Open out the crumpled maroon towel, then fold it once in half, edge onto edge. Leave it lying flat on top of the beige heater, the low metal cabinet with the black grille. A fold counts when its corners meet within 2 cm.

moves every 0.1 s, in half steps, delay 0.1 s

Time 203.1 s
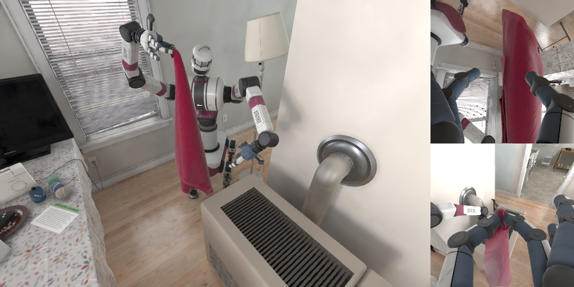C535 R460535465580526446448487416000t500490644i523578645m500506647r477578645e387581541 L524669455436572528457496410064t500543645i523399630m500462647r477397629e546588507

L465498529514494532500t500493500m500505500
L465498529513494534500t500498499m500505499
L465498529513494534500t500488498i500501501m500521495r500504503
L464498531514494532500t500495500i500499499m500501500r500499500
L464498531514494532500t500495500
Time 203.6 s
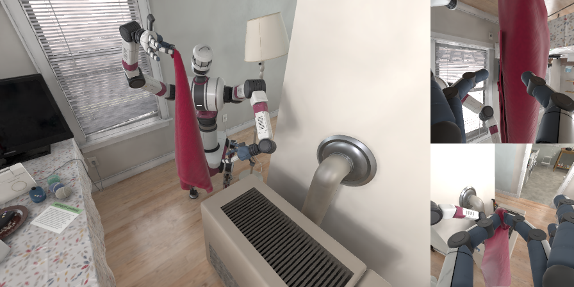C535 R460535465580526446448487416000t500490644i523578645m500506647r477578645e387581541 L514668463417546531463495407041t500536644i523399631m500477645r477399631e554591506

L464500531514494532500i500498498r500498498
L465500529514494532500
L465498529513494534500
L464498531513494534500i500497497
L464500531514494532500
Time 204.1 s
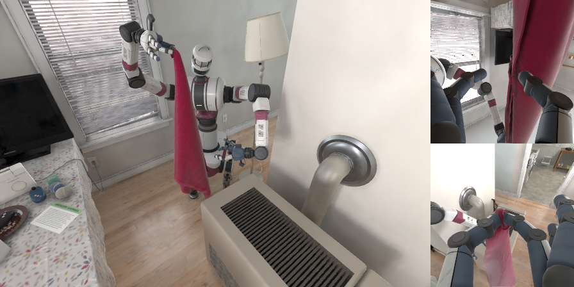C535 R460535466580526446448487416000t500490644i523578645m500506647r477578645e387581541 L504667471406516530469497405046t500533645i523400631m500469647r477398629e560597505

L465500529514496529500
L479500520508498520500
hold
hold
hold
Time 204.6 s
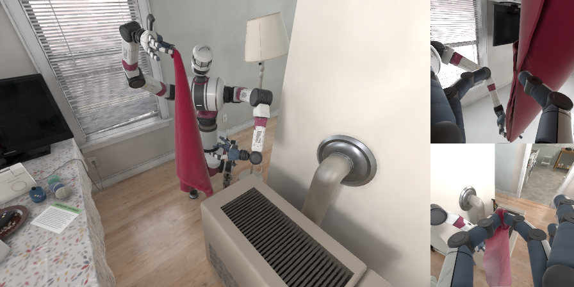C535 R460535466580526446448487416000t500490644i523578645m500506647r477578645e387581541 L498667476404496528472499404046t500533645i523399631m500469647r477398629e563603504

hold
L486498512
L472498527
L465496532
L467498530
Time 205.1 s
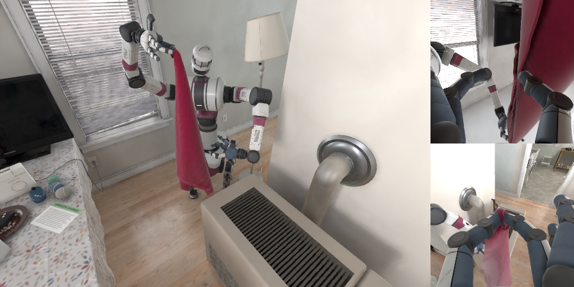C535 R460535466580526446448487416000t500490644i523578645m500506647r477578645e387581541 L494667479404497528472499404046t500533645i523399631m500469647r477398629e562602504

L467498526e483486500
L466498520
L466500513
L469500505
L474500499
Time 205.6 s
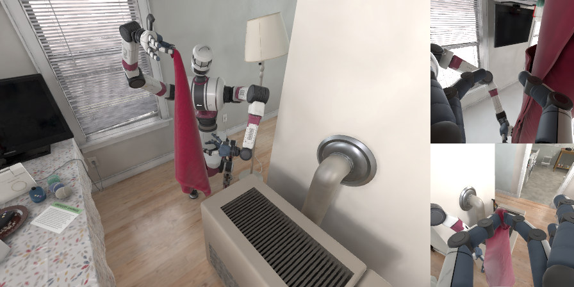C535 R460535466580526446448487416000t500490644i523578645m500506647r477578645e387581541 L485666484404497528472499404046t500533645i523399631m500469647r477398629e557599504

L479498492
L485498487
L491498482
L492500480
L493500478
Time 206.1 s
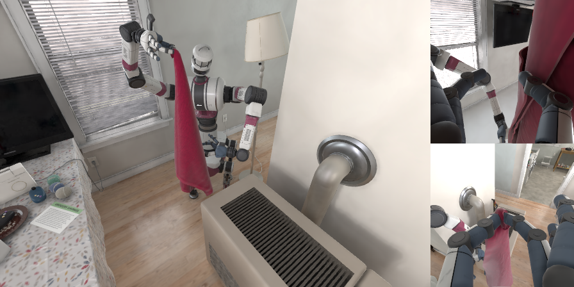C535 R460535466580526446448487416000t500490644i523578645m500506647r477578645e387581541 L481666481404497528472499404046t500533645i523399631m500469647r477398629e555600503

L493500478
L492500480
hold
L498498496
hold
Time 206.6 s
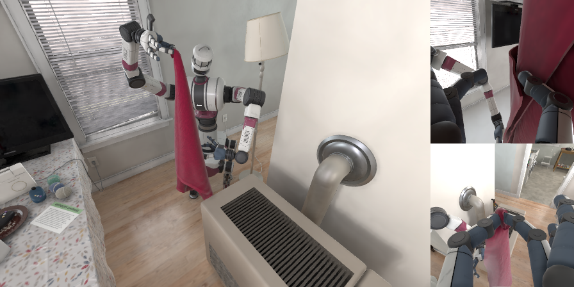C535 R460535466580526446448487416000t500490644i523578645m500506647r477578645e387581541 L479666477404497528472499404046t500533645i523399631m500469647r477398629e553602502

hold
hold
L499500492
L494500484
L492500480
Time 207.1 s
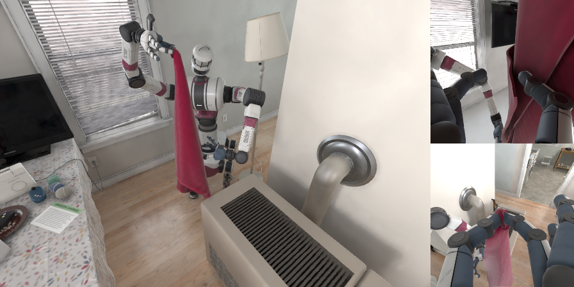C535 R460535466580526446448487416000t500490644i523578645m500506647r477578645e387581541 L479666476404497528472499404046t500533645i523399631m500469647r477398629e553602502

L492500480
L492500480
L491500482
L491500482
L493500483
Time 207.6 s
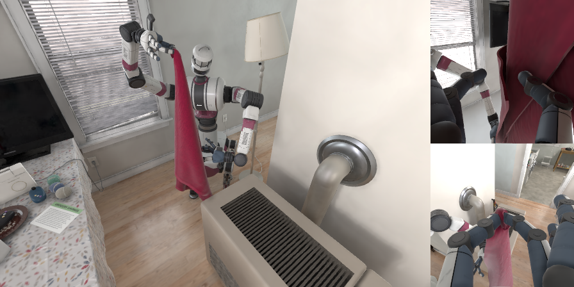C535 R460535466580526446448487416000t500490644i523578645m500506647r477578645e387581541 L477666471404497528472499404046t500533645i523399631m500469647r477398629e550605500

L496498488
hold
hold
hold
hold
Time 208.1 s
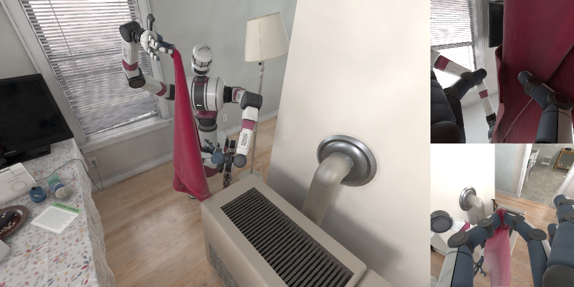C535 R460535466580526446448487416000t500490644i523578645m500506647r477578645e387581541 L476666468404497528472499404046t500533645i523399631m500469647r477398629e549606500

L503490500
L506478499
L507472500
L506472502e500476507
L504472501
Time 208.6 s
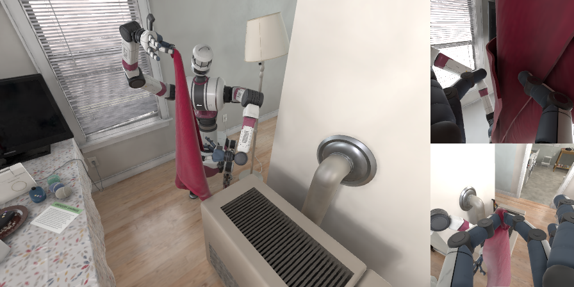C535 R460535466580526446448487416000t500490644i523578645m500506647r477578645e387581541 L477661468404497528472499404046t500533645i523399631m500469647r477398629e550602501

L504472501
L506472499
L507474500
L503484500
L500494500
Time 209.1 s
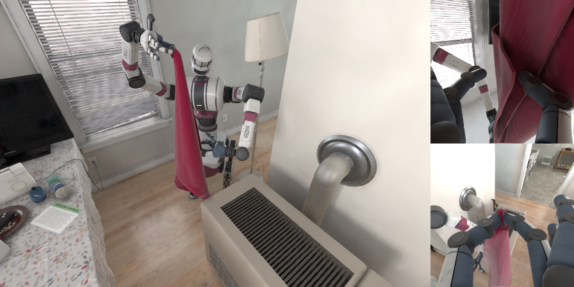C535 R460535466580526446448487416000t500490644i523578645m500506647r477578645e387581541 L479654468404497528472499404046t500533645i523399631m500469647r477398629e552598503

hold
hold
hold
Lt500495500i500498498m500505500
hold
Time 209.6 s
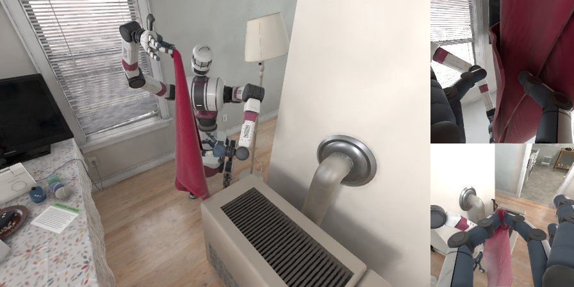C535 R460535466580526446448487416000t500490644i523578645m500506647r477578645e387581541 L478654468404497528472499404045t500532645i523399631m500470647r477398629e552597503

Lm500505500
Lt500495500m500505500
Lt500495500m500505500
Lt500495500m500505500
Lt500495500m500505500
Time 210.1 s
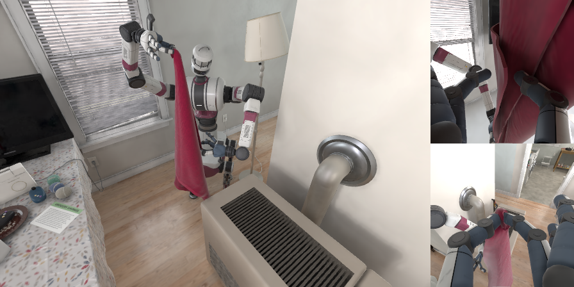C535 R460535466580526446448487416000t500490644i523578645m500506647r477578645e387581541 L478654468404497528472499404031t500526645i523400632m500477647r477398629e552597503

Lt500495500m500505500
Lt500495500m500505500
Lt500496500m500505500
Lt500496500m500505500
Lt500496500m500505500
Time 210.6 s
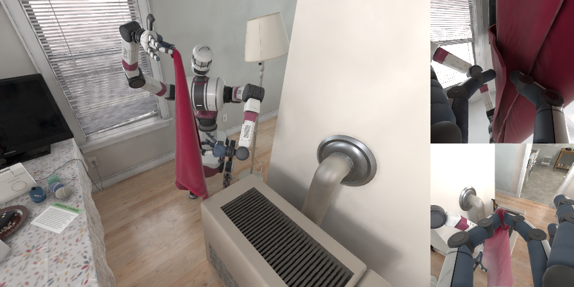C535 R460535466580526446448487416000t500490644i523578645m500506647r477578645e387581541 L478654468404497528472499404018t500520645i523400632m500484647r477398629e552597503

Lt500496500m500505500
Lt500496500m500505500
Lt500496500m500505500
Lt500496500m500505500
Lt500496500m500505500
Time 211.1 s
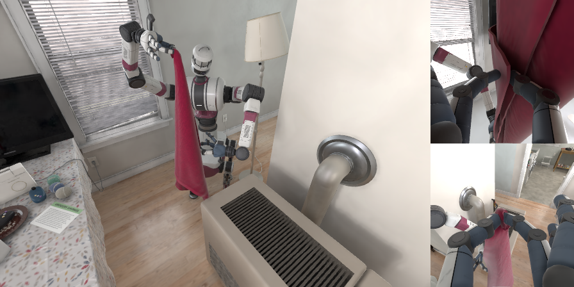C535 R460535466580526446448487416000t500490644i523578645m500506647r477578645e387581541 L478654468404497528472499404005t500514645i523400632m500491647r477398629e552597503

Lt500496500m500505500
Lt500496500m500506500
Lt500495500m500507499
Lt500494500
Lt500496498m500507497
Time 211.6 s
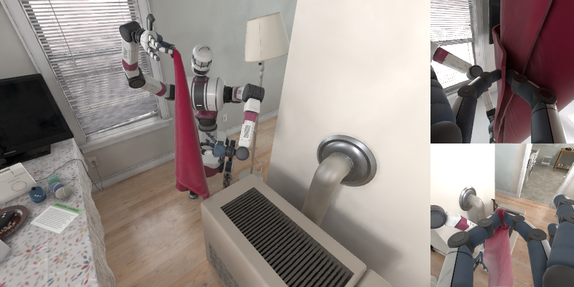C535 R460535466580526446448487416000t500490644i523578645m500506647r477578645e387581541 L478654468404497528472499404001t500513646i523400632m500494648r477398629e552597503

Lt500483492i500499499m500526486r500502502
Lt500473484i500502502m500540471r500504503
Lt500468479i500506504m500546462r500506505
Lt500468480i500507505m500545463r500506505
Li500507505r500506505
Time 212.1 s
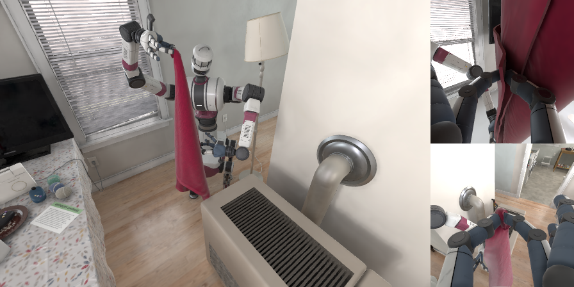C535 R460535466580526446448487416000t500490644i523578645m500506647r477578645e387581541 L478654468404497528472499404000t500510645i523404635m500496647r477402632e552597503

Li500507504m500544464r500507505
Li500507504r500507504
Li500507504r500507504
Li500507504r500507504
Li500507504r500505503
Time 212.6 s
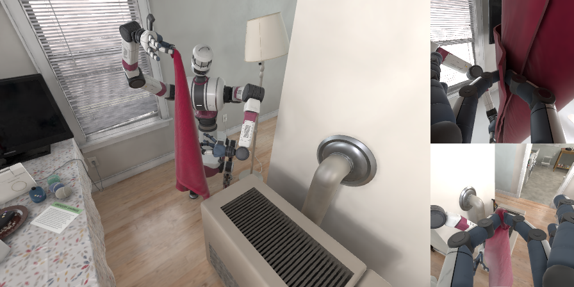C535 R460535466580526446448487416000t500490644i523578645m500506647r477578645e387581541 L478654468404497528472499404000t500510645i523414641m500496647r477412639e552597503

Li500506503r500505503
Li500505502r500505503
Lr500505503
Lr500505503
Lr500504502
